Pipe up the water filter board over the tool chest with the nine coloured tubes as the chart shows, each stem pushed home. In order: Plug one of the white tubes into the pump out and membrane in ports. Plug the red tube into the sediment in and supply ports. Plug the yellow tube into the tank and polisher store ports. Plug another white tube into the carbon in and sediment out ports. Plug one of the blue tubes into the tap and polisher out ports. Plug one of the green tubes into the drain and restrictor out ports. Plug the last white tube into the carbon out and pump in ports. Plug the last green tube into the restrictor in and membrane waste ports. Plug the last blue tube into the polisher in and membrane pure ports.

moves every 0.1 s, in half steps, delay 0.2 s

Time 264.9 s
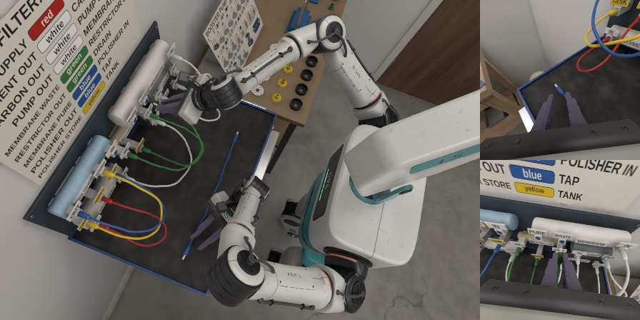C566 R465701376434570526536500593012e571648402 L494745285443570458440500580028e515649258

hold
R485498505
R472498510
R475500509
R482500508
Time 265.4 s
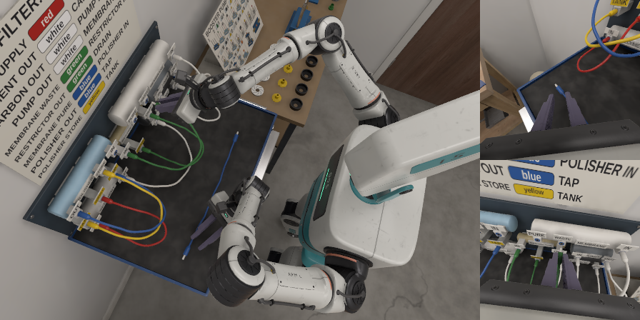C566 R463701376434570526536500593012e570648401 L494745285443570458440500580028e515649258

R487498505e495500491
R490498502
hold
hold
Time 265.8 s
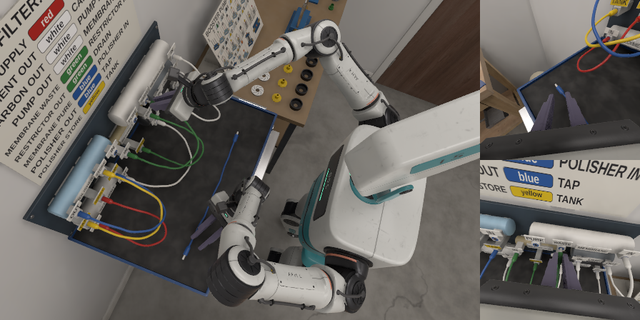C566 R460701378434571525536500593012e568650400 L494745285443570458440500580028e515649258

R500498500
R508498497
hold
R504498500
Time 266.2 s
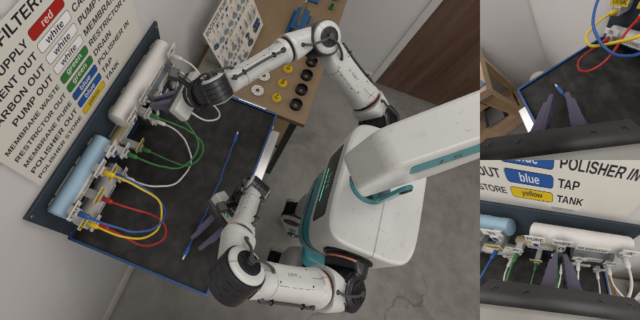C566 R460701377434570526536500593012e568649400 L494745285443570458440500580028e515649258

R497498503
R492500503
R490500502
R490500502
